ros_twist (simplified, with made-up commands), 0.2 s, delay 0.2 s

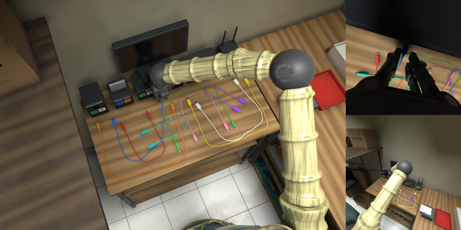R 801 -27 82, 14 0 -99, 0 -100 0, 22. Camera 206 136 1320, 36 -13 -92, -36 -93 -1

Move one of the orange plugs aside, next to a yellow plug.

twist: {linear: {x: -0.109, y: -0.100, z: -0.017}, angular: {x: 0.04, y: 0.36, z: -0.30}}
gripper: {position: 0.022}
